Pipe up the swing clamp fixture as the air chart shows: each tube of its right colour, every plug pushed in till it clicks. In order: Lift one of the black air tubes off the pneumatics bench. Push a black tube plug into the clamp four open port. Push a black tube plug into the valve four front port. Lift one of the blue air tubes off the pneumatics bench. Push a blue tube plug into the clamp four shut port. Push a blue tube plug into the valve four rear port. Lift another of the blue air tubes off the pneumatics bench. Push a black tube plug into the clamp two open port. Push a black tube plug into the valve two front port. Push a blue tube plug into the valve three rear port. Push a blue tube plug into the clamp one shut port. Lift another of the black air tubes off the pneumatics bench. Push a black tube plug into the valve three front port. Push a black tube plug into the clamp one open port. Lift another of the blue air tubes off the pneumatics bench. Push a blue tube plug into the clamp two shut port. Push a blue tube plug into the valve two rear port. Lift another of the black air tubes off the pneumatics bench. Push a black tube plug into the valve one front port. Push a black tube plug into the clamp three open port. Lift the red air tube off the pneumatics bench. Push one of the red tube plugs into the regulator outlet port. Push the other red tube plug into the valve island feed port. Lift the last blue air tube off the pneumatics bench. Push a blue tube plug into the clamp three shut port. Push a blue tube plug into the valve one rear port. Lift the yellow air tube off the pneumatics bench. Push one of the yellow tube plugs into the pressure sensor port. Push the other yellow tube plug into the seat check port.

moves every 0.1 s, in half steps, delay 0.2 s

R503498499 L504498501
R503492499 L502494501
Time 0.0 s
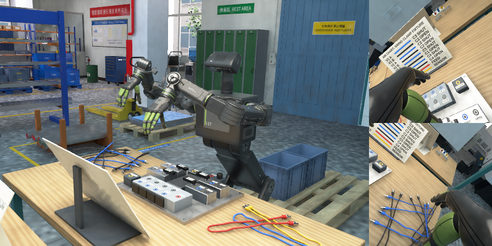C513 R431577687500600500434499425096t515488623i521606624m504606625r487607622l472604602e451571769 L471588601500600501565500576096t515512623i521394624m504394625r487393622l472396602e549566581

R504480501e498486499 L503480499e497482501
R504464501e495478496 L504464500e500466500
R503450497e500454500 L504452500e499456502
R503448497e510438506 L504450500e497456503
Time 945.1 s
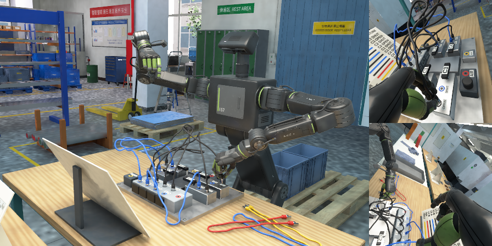C513 R469535610511597476540474412049t515503624i515590625m506544574r490540566l479539559e450540701 L541626570493597524598512483005t515464623i524441626m506446625r490457556l478458551e637554542

hold
hold
hold
hold
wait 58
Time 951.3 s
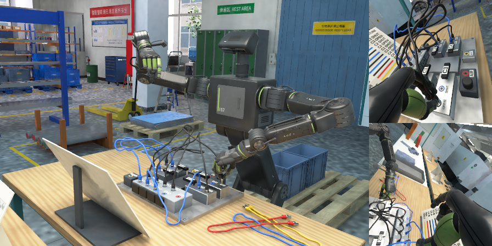C513 R469535610511597476540474412049t515503624i515590625m506544574r490540566l479539559e450540701 L541626570493597524598512483005t515464623i524441626m506446625r490457556l478458551e637554542

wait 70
L498502499
L496504499497500501500
L494506498
L496506500497500501500
L497506501
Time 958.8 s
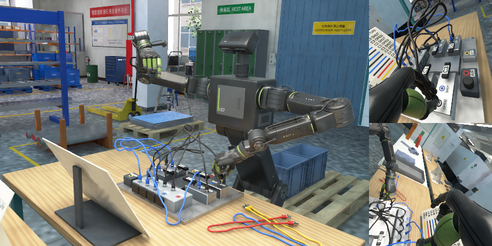C513 R469535610511597476540474412049t515503624i515590625m506544574r490540566l479539559e450540701 L540627570492597523598512483005t515463623i524441626m506446625r490457556l478458551e636555542

L499504502
L502504501
L502506501
L502506501
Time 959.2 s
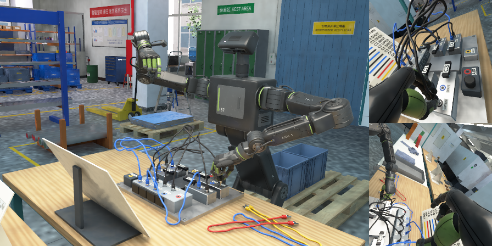C513 R469535610511597476540474412049t515503624i515590625m506544574r490540566l479539559e450540701 L540628569492597523598512483005t515463623i524441626m506446625r490457556l478458551e635555541

L501504503
L501502503t501491498i499507498m500504498
Lt501489497i499508498m500505498
Lt501487496i498509497m500506497
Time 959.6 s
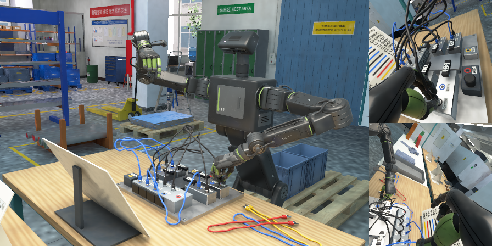C513 R469535610511597476540474412049t515503624i515590625m506544574r490540566l479539559e450540701 L539630569492597523598512483005t515463623i524441626m506446624r490457556l478458551e635555541

Lt501485495i498511496m500507497
hold
hold
L504504501
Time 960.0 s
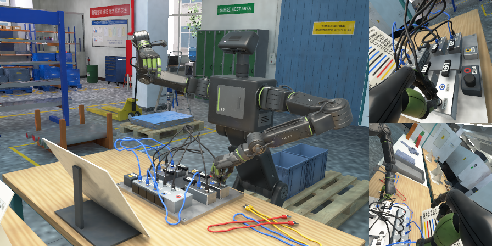C513 R469535610511597476540474412049t515503624i515590625m506544574r490540566l479539559e450540701 L540630569492597523598512483005t516463623i525441626m506446625r490457556l478458551e635555541

L504506501
L504508501
L503510503
L503508503
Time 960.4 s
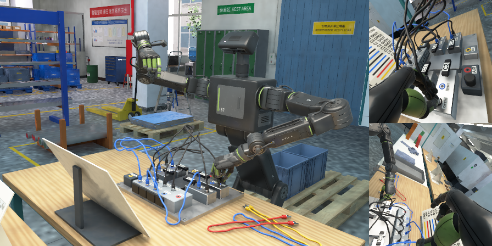C513 R469535610511597476540474412049t515503624i515590625m506544574r490540566l479539559e450540701 L540630569492597522598512483004t516463623i525441626m506446625r490457556l478458551e635555541

hold
hold
L505508504
L505512504e501512503
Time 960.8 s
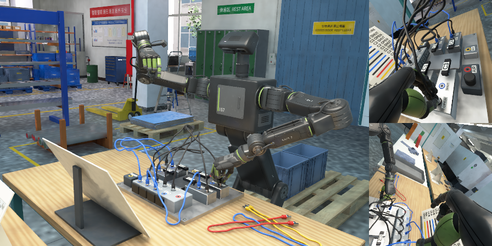C513 R469535610511597476540474412049t515503624i515590625m506544574r490540566l479539559e450540701 L540631569491597522598513483004t516463623i525441626m506446625r490457556l478458551e634556541

L505514504e502514501
L505516504e500512500
R502498501 L503512503
L503512503
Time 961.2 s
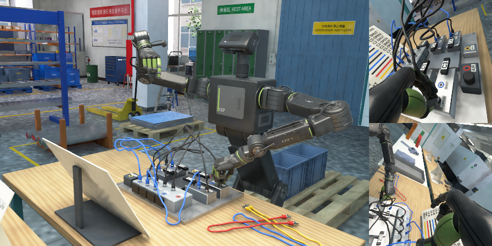C513 R469534610511597476540474412049t515503624i515590625m506544574r490540566l479539559e450540701 L540632569492597522598512483001t515461623i526440626m506452622r490457556l478458551e635558541

L503512503
L503512503t503489496
hold
Li497511497m500500501
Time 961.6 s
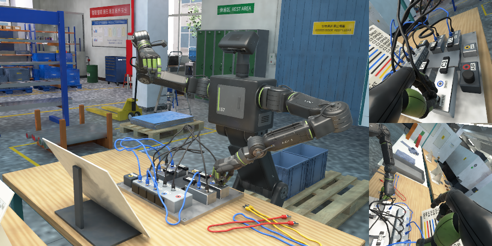C513 R469535610511597476540474412049t515503624i515590625m506544574r490540566l479539559e450540701 L540633569491597523598513483000t514461623i526440626m506452622r490457556l478458551e635558541

Lt503490497
L503506503
hold
L503504503t502492498i497510497m500499500
L503502503t502493498
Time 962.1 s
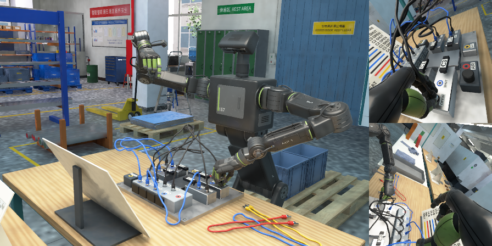C513 R469535610511597476540474412049t515503624i515590625m506544574r490540566l479539559e450540701 L540634569492597523598512483000t514461623i525439627m506452622r490457556l478458551e635558541

Lt502495499i497509497m500498501
L503500503
Lt502499500i498506498m501495502r500501502l501501501
Lt502505501i499500499m501489503r500501503l501501503
Lt501509501i499497499m501485503r500502508l501503506
Lt501509501i499497499m500485503r500501505l501502507
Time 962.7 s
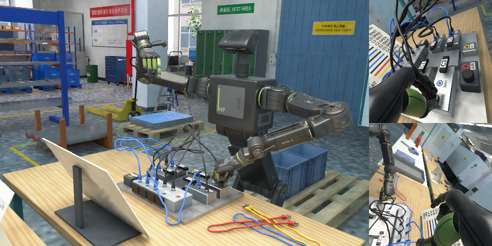C513 R469535610511597476540474412049t515503624i515590625m506544574r490540566l479539559e450540701 L540634569492597523598512483004t514463624i525438626m506449623r490458558l478459552e635558541

Lt500505500i499498499m500488502
Lm500496500r500500502l500500502
Lt500501500m500500499r500500502l500500501
Lm500502500r500500502
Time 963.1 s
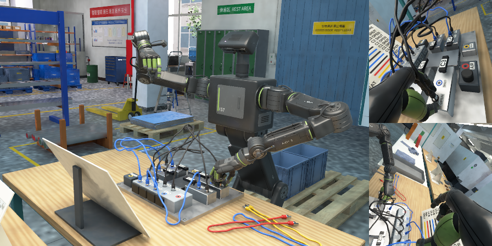C513 R469535610511597476540474412049t515503624i515590625m506544574r490540566l479539559e450540701 L540634569492597523598512483021t515470624i524435625m506433626r490459563l479461559e635558541

L500488504496500499500i500501500
L502480505493500497500m500501500r500501501
L502476507490498498500
L503476508488498498500
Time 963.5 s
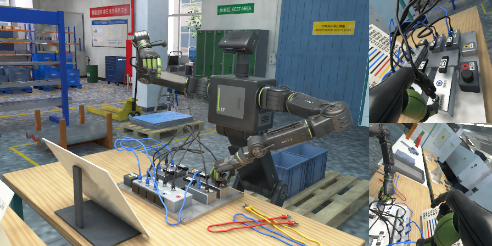C513 R469535610511597476540474412049t515503624i515590625m506544574r490540566l479539559e450540701 L541632570493598520598511483021t515471624i524435625m506435626r490459565l479461560e635557541

L502474505489498496500
L502476505491500496500
hold
L501494503
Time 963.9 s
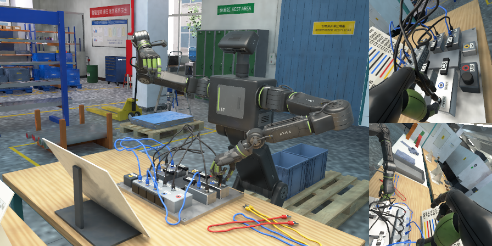C513 R469535610511597476540474412049t515503624i515590625m506544574r490540566l479539559e450540701 L541627570495599512598507483021t515471624i524436625m506436625r490460566l479461560e636556542

hold
Lt500495500i500504500m500505500
hold
Lt500495500i500505500m500505500
Lt500496500i500505500m500505500
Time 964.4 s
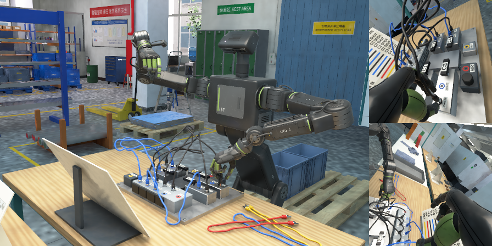C513 R469535610511597476540474412049t515503624i515590625m506544574r490540566l479539559e450540701 L541627570495599511598507483016t515469624i524438625m506438625r490460566l479461560e636556542

Lt500496500i500505500
Lt500496499i500502499m500502499
Lt500498500i500502500m500501500
Lt500495498i499503499m500503499l500500499
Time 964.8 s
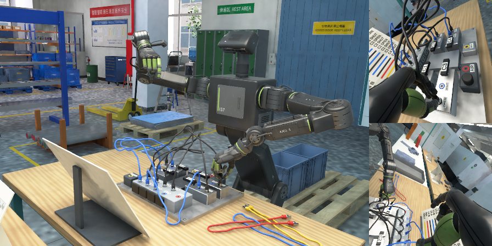C513 R469535610511597476540474412049t515503624i515590625m506544574r490540566l479539559e450540701 L541627570495599512598507483005t515463624i524443625m506443625r490460566l479461560e636556542

L502500501t501490496i499506498m500506497r500500497l500500498
L502504501t500498500i500501500m500501500r500499500l501500500
L501506503t501495498i500503499m500502499r500499499l500500499
L504506501t501489496i499505498m499504498r500500497l500500498
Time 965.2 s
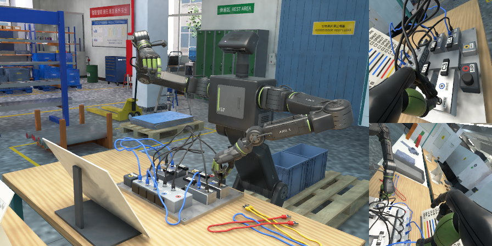C513 R469535610511597476540474412049t515503624i515590625m506544574r490540566l479539559e450540701 L541627570495599511598507483000t515459623i524445625m506446624r490460564l479461558e636556542

L504508501r500500497l501500497
L502510501t501492497r500500497l501499497
L502512501r500500497
L504514500t501494498l500500498
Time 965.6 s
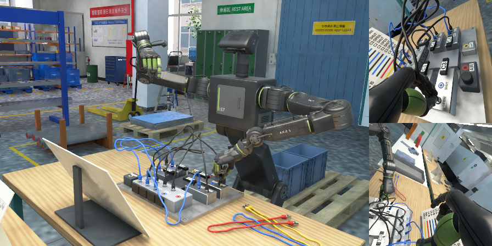C513 R469535610511597476540474412049t515503624i515590625m506544574r490540566l479539559e450540701 L541628570495599512598507483000t515455621i524447624m505449623r490460562l479461556e636556542

L506518500i499504499r500500497l500500498
L506520500m500501500l500500498
L507524498t501494498r500499498l500499498
L507526498
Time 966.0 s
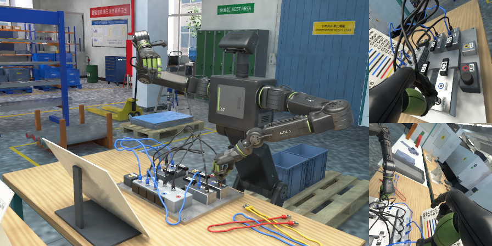C513 R469535611511597476540474412049t515503624i515590625m506544574r490540566l479539559e450540701 L541628570494599512598508483000t515454621i523447624m505450622r490460559l479460553e636557542

L510528497t501495498r499499499l500499499
L510528497t501496499r499499499l500499499
Lm501499501
Li499502500r500499499
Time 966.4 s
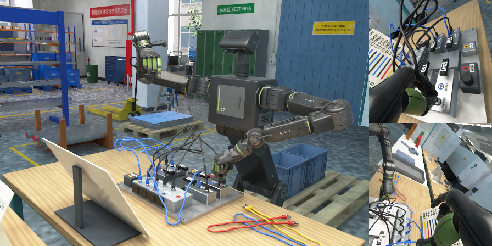C513 R469535611511597476540474412049t515503624i515590625m506544574r490540566l479539559e450540701 L540628571493599512598509483000t515455622i523448624m506450622r490458556l478459551e636557542

Lt501496499r500499499
Lt500499500i499501500m500498502
hold
Lt501500500m500497502
L510524495i500500501r500500501l500500501
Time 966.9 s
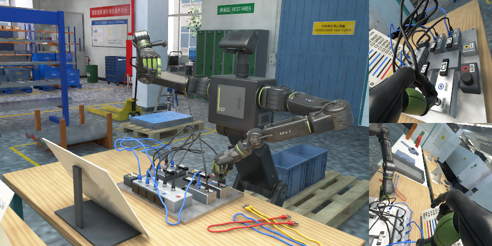C513 R469535611511597476540474412049t515503624i515590625m506544574r490540566l479539559e450540701 L540628571493599512598509483000t515455622i523448624m506451622r490457556l478459551e636557542

L511522494t500501500
L510522491i500499500m500496502r500500502
Lt499503502i500498501m501495503l501501502
L507518494t499505502i500497501m501493503r500502506l501502505
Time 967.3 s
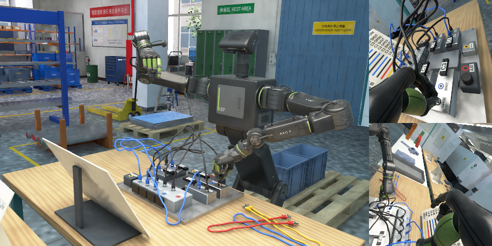C513 R469535611511597476540474412049t515503624i515590625m506544574r490540566l479539559e450540701 L541629570494599512598508483000t516457623i523447624m506450623r490458557l478459552e636557542

L508518497i501496502m501492504
Li501496502m501491504
Li500496502r500500502l500500502
L501500498500500500500i500495502m501491504r500500502
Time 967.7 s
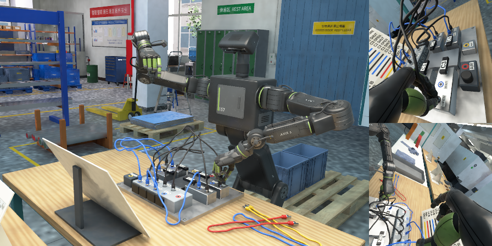C513 R469534611511597476540474412049t515503624i515590625m506544574r490540566l479539559e450540701 L541629570494599512598508483000t515462624i524447625m506448624r490460563l479461557e637557542

Lm500490504r500500502l500500502
Li500497501m500491503r500500502
hold
Li500498500m501491503
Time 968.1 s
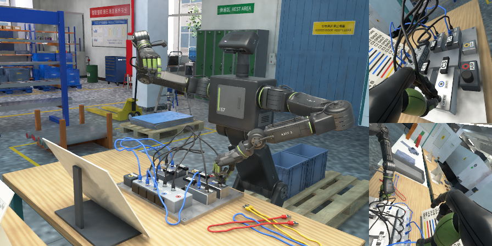C513 R469535610511597476540474412049t515503624i515590625m506544574r490540566l479539559e450540701 L542629569494599512598508483003t515462624i524443626m506445625r490460566l478461559e637557542

hold
Li500499500
Lm501491504
hold
L499500504t500504500i500496500m501487504
Lt500510500i500488499m500479503
Li500487499m500478503
Li500488500m500479503
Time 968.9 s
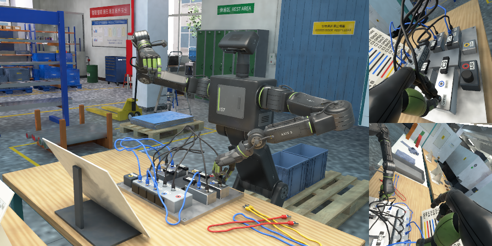C513 R469535610511597476540474412049t515503624i515590625m506544574r490540566l479539559e450540701 L542629569494599512598508483007t515464624i524442625m506443625r490460566l478461559e637557542

Lt500504500i500492500m500496500
L500482500t500507500i499491499m500503498
L501460496i499492499m500506498
L499442485500500500500i500495500
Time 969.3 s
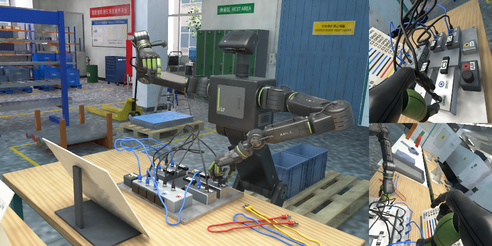C513 R468535610511597476539474412049t515503624i515590625m506544574r490540566l479539559e450540701 L541629569494599512598508483033t515473624i524427625m506423627r490460566l478461559e637557542

L495430474503500499500i500500501
L497422464503500497500i501506501
L501420458504500495500i501507501
L510420457506500496500
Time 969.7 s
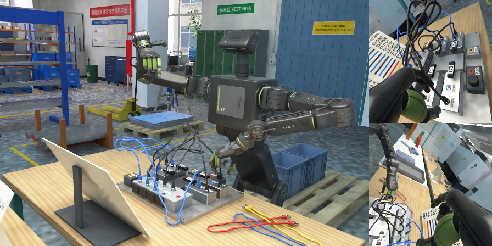C513 R469534610511597476540474412049t515503624i515590625m506544574r490540566l479539559e450540701 L541616565495599513598508483038t515478624i523422625m506428625r490460566l478461559e640553544

L520420459506500496500
L529420460507502494500
L533420459507502494500
L532422461504502495500
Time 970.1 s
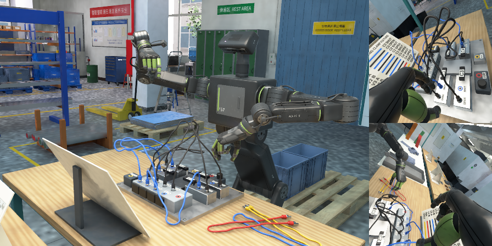C513 R469535610511597476540474412049t515503624i515590625m506544574r490540566l479539559e450540701 L544599556498599517598505483035t515478624i524428626m506428625r490460566l478461559e644551546

L532426461504500495500
L529430464507500494500e497480501
L527436470e494478500
L523446475504502495500e494486498
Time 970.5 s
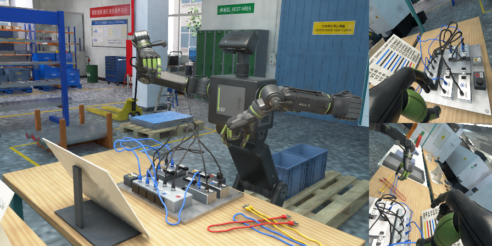C513 R469535610511597476540474412049t515503624i515590625m506544574r490540566l479539559e450540701 L551582547501598521598503482035t515478624i524428626m506428625r490460566l478461559e646549547

L519458479
L511474489
hold
hold
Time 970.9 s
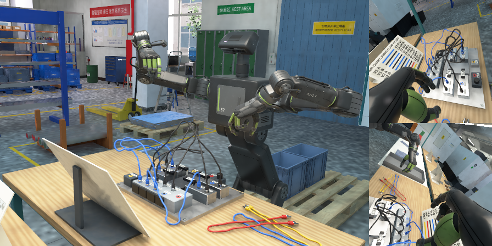C513 R469535610511597476540474412049t515503624i515590625m506544574r490540566l479539559e450540701 L556572541504597523598501481035t515478624i524428626m506428625r490460566l478461559e645547547

hold
hold
B500501500
B499507497
B497515493
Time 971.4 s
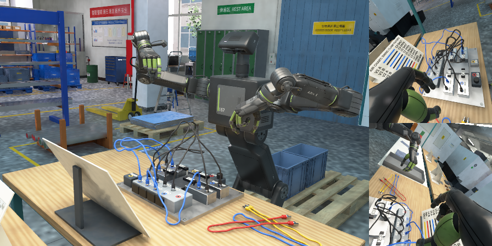C513 R469535610511597476540474412049t515503624i515590625m506544574r490540566l479539559e450540701 L556571541504597523598500481035t515478624i524428626m506428625r490460566l478461559e645547547

B494524490
B493533487
B492540484
B490546481
